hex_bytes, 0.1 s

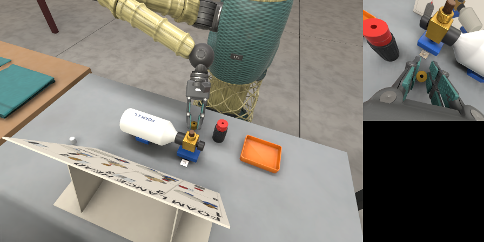R 65 529 444, -7 75 -66, -99 0 10, 24. Camera 563, 3 76 65, 100 -4 0

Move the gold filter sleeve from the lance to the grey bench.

7F67FF80780E7EC80B8D6
